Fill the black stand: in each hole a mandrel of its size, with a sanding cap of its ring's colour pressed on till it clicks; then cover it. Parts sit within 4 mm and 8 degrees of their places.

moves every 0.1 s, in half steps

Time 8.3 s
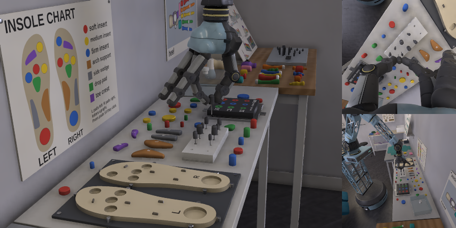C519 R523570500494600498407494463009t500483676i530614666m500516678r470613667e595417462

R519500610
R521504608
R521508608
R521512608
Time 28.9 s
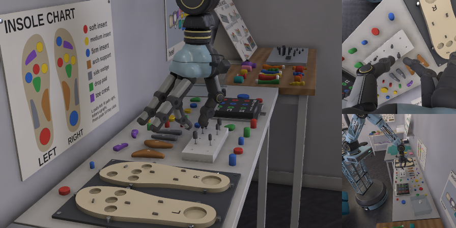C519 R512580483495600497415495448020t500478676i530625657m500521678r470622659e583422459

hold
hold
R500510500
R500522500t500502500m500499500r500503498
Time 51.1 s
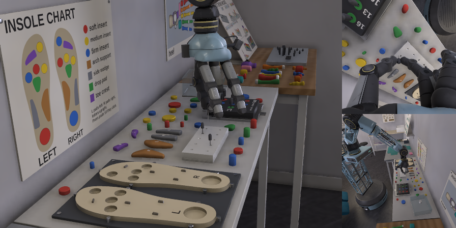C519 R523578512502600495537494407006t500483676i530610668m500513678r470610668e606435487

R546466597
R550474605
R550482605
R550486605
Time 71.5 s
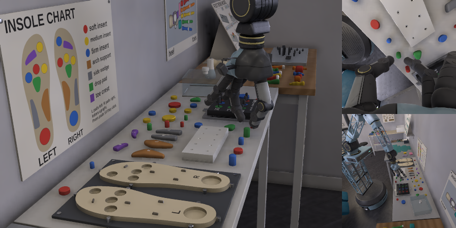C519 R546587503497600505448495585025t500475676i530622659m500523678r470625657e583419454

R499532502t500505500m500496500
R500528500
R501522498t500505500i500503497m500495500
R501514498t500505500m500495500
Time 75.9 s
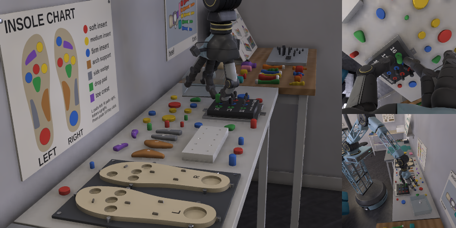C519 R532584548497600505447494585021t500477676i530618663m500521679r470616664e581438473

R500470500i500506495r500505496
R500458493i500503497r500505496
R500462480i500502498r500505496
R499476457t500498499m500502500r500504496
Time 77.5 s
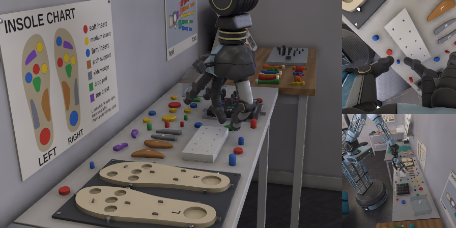C519 R531581482497600505448494585025t500475676i530625657m500523678r470624657e577414437

R498520400
R500522418
R501522444
R501518468498500499500
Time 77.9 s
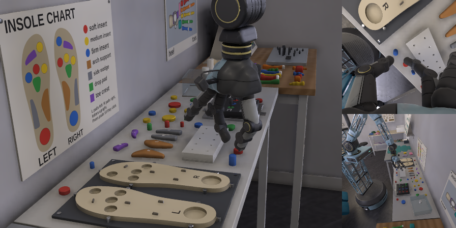C519 R531585465497600505448494585025t500475676i530625657m500523678r470624657e573413429

hold
hold
hold
hold
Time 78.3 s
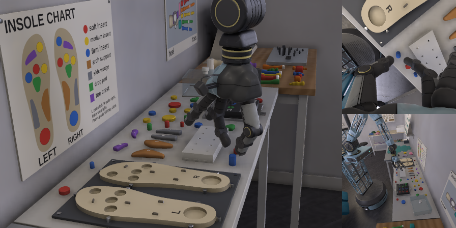C519 R531586463497600505448495585025t500475676i530625657m500523678r470624657e572414428

R498512499
R500522497t500501500m500499500
R500532497t500504500m500495500
R500530500
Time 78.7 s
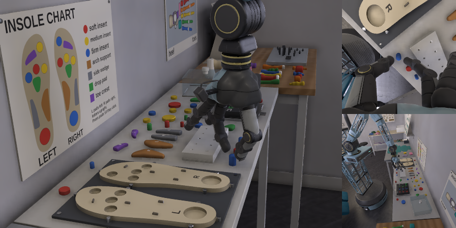C519 R531590463498600504448495585022t500476676i530625657m500521678r470624657e570416430

R500522500t500504500m500495500
R500514500t500504500m500495500
Rt500504500m500495500
Rt500499500m500499500
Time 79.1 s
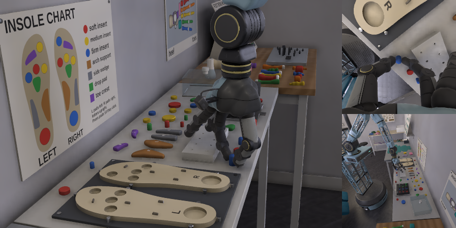C519 R531594463497600504448495585013t500480676i530625657m500516678r470624657e568419431

Rt500501499i500497503m500497498r500497502
Ri500494505r500494505
Rt500503499m500496499r500494505
R501492506i500496503r500495504
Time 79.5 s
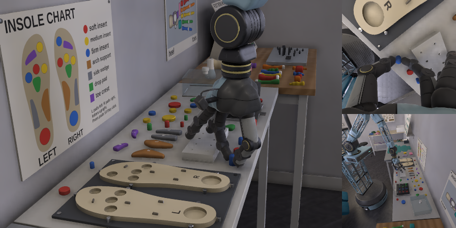C519 R531594463497600504448495585013t500479675i530619661m500516678r470619661e568419431

R502480511i500495504r500495504
R501470533i500495504r500496503
R503468561
R503470591
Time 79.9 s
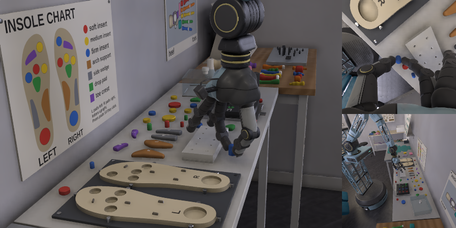C519 R531589469497600505448495585013t500480675i530614665m500516678r470615665e571416433

R506470605r500498501
R506470612
R504472614
R506474615
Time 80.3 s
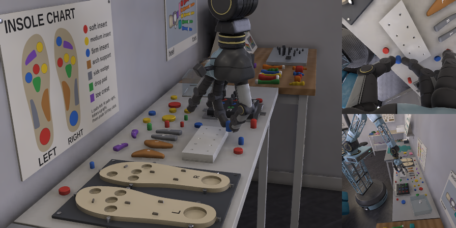C519 R532583492497600504448495585013t500480675i530614666m500516678r470613666e577417444

R506474615e516514546
R506476615502500501500
R504478614
R506480615
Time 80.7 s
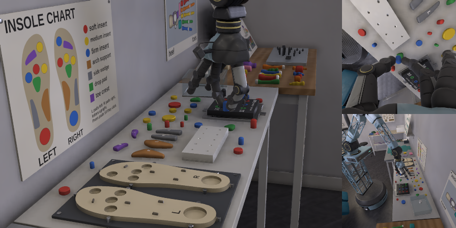C519 R533578515497600504448495585013t500480675i530614666m500516678r470613666e581420454

R506482615
R505486617
R505488617
R505492612
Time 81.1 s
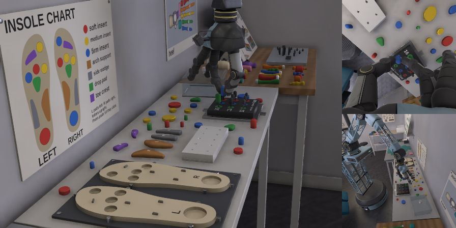C519 R534574538497600504447495585013t500480675i530614666m500516678r470613666e583427465

R507498603
R504508584
R502518556
R501518530
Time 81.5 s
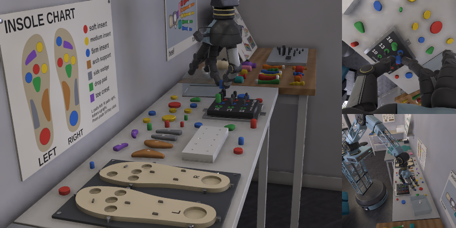C519 R535575555497600504448495585013t500480675i530614666m500516678r470613666e584436474

R500510510
hold
hold
hold
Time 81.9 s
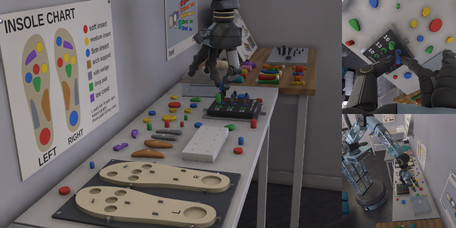C519 R536577557497600505448494585013t500480675i530614666m500516678r470613666e584438475

R498504499
R496508499
R494514498
R497516498
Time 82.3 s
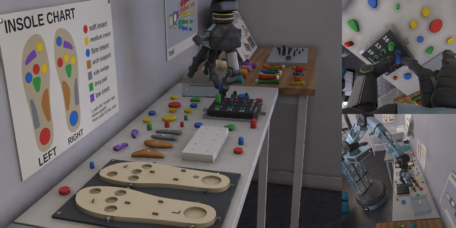C519 R535578557497600505448494585013t500480675i530614666m500516678r470613666e584439476

R501520498
R503522500t500502500m500497499
R502522501t500501500m500499500
R502516501t500499500m500501500
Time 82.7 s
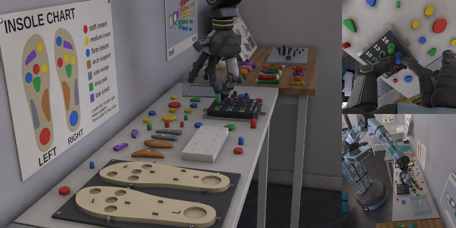C519 R535583557497600505448494585013t500480676i530614666m500516678r470613666e583441477

R502508501
Rt500499500m500501500
Rt500498500m500501500
Rt500498500m500502500
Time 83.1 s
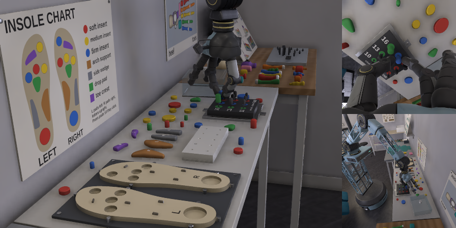C519 R535584557497600505448494585016t500478676i530614666m500517678r470613666e583442477

R500500500i500501499m500502500r500501499
R500490500i500506495m500503500r500507496
R500474500i500508493r500508494
R501462486500502500500i500508494r500508494
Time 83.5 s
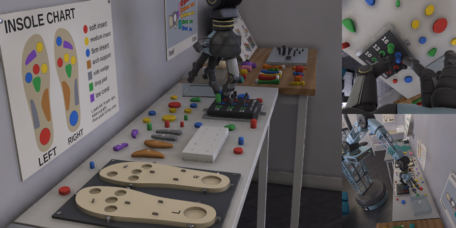C519 R535582557497600505448494585020t500477676i530618662m500520678r470620661e583440477

R502466462i500506495r500504496
R505478432498504499500m500501499
R506490406498508499500r500505496
R509500388498510499500i500504496m500501500
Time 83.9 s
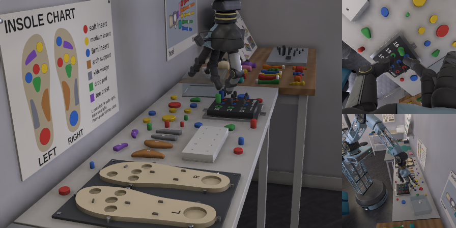C519 R536577545497600505450494587021t500477676i530621660m500521678r470621660e584431469

R509506381498508499500i500503497
R511510382498508499500r500501499
R510514384497508498500
R508518385497508498500i500503497
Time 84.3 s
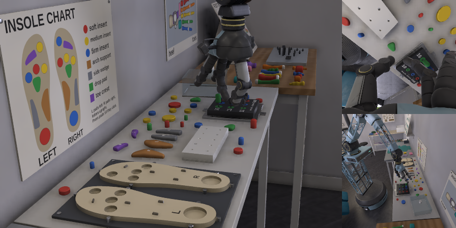C519 R538579521498600504456495590022t500477676i530620661m500522678r470625657e582422457

R508522385497508498500
R508524390498508499500i500503497
R506526399498508499500i500503497
R507526419498506499500i500503497
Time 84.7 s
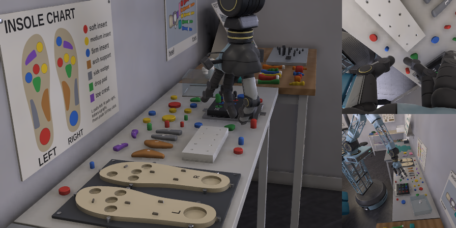C519 R539584499499600504461496592022t500477676i530618663m500522678r470624657e579418447

R505528445498504499500i500507494
R504520471
R502512487497502500500i500508493
Ri500503497
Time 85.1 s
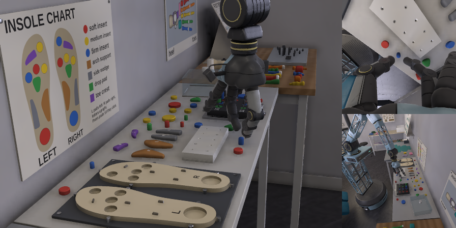C519 R540588491499600503463497593022t500477676i530624658m500522678r470624657e576418445

hold
R499498502
hold
hold
hold
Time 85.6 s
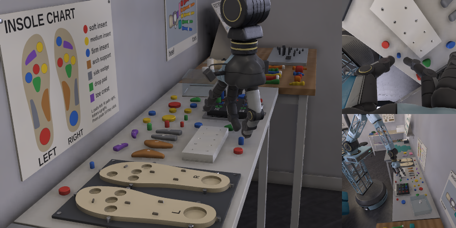C519 R540588491499600502463497593022t500477676i530625657m500522678r470624657e577418446

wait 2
R500510500
R499520502t500501500m500498500
R499528502t500505500m500495500
R500526500m500495500
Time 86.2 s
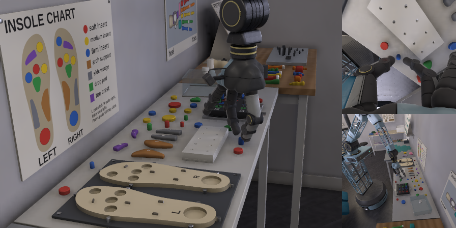C519 R540591491499600502463497593019t500478676i530625657m500520678r470624657e575421447

R501520498t500504500m500495500
R500512500t500504500m500495500
R500506500t500504500m500495500
Rt500501500i500499501m500498499r500499501
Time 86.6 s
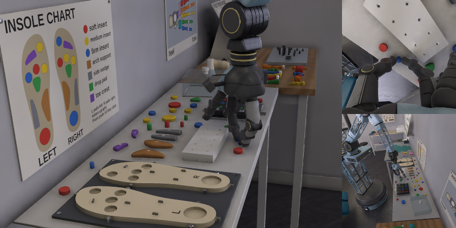C519 R540594491499600502463497593010t500482676i530625657m500515679r470624657e574423449

Ri500497503r500497503
Ri500495504r500496503
Rm500498499r500498502
R500500500r500498501
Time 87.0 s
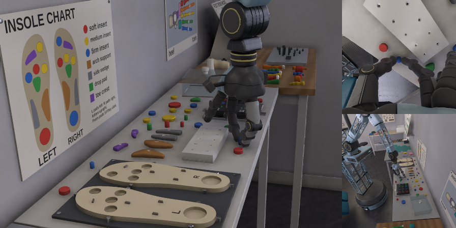C519 R540594491499600502463497593010t500482676i530620661m500516678r470621660e574423449

Ri500498501r500497502
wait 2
R500486503
R501472513500498500500
R502460538501496498500
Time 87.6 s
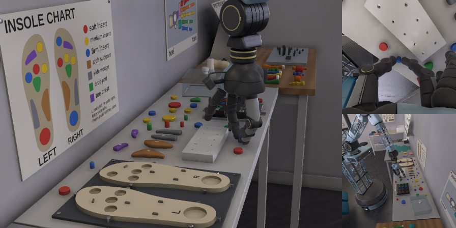C519 R540592492499600502463497593010t500482676i530618662m500516678r470618662e575421448

R504460567501494498500
R505464590500494500500
R508468599502492501500
R509472605502492501500
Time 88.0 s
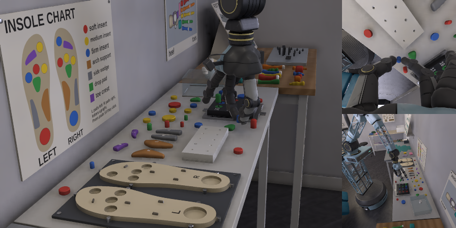C519 R541584508499600503459497591010t500482676i530618662m500516678r470618662e580420453

R507474603502492501500
R507478603502492501500
R507480606502492501500
R507484606502492501500
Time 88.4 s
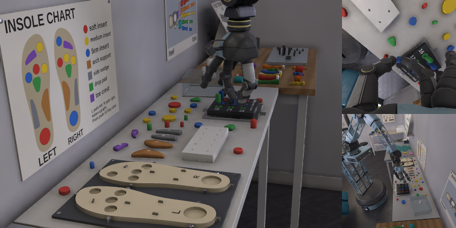C519 R542579529498600504453496588010t500482676i530618662m500516678r470618662e585424463

R506488605502492501500
R507492596503492502500
R506496583503494502500
R504504562502496501500
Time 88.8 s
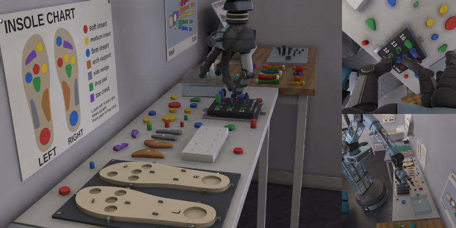C519 R544577549497600505449495586010t500482676i530618662m500516678r470618662e588431472

R504510540
R502510518502498501500
hold
hold
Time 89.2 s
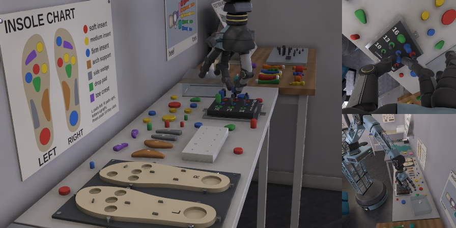C519 R544579554497600505448494585010t500482676i530618662m500516678r470618662e589434476

hold
hold
R498500503
R496502505
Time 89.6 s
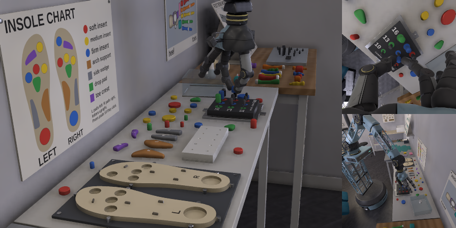C519 R544579555497600505448494585010t500482676i530618662m500516678r470618662e589434476

R498506503
R500508500
R500510500
R500516500i500500501m500499500
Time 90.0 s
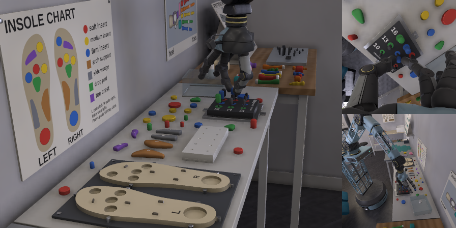C519 R544581555497600505448494585011t500482676i530618662m500516678r470618662e588435476

R501522498i500500501
R504524495t500499500i500499500m500501500
R501516496i500500499
Rt500498500i500500499m500501500
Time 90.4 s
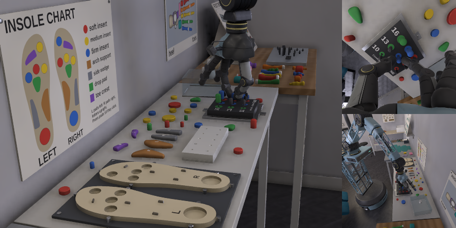C519 R544585554497600505448494585012t500481676i530618662m500517678r470618662e588437478

Rm500502500
Rt500497500i500501499m500503500r500501499
Rt500498500i500504497m500502500r500504497
Rr500505496
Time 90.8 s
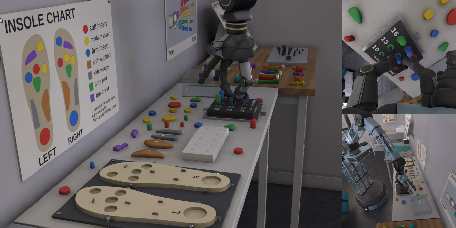C519 R544585554497600505448494585017t500479676i530620660m500519678r470620660e588437477

R500490500i500503498r500505496
R500474500i500503498
R504466491500494500500i500503498
R509472474500486500500
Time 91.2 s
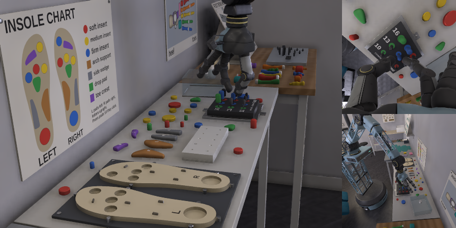C519 R544580553497600505445494583017t500478676i530624657m500519678r470624657e589434476

R513486455500476500500t500497500m500503500
R514494439500466500500m500504500
R517500428498460499500t500497500
R519504425498458499500
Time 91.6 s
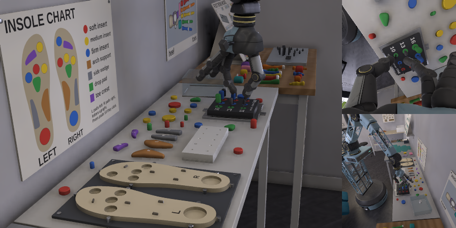C519 R547579541496600504427494568024t500476676i530625657m500522678r470624657e593427472

R519510425498458499500
R519514425498458499500
R517516428498460499500
R516518433498464499500
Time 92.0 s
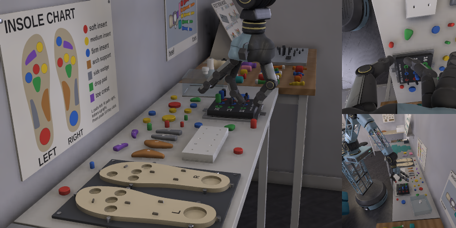C519 R551582526495600503410495544024t500475676i530625657m500523678r470624657e597422470

R512522445497470500500
R511526461499478502500
R506522477500488500500
hold
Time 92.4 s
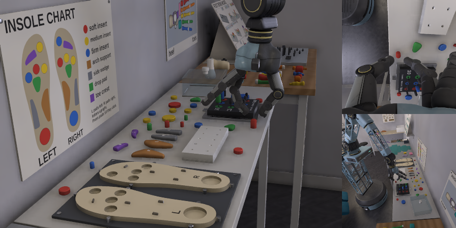C519 R553586519495600502405494532025t500475676i530625657m500523678r470624657e599421470

R500502497498498499500
R502500501
hold
R500500500
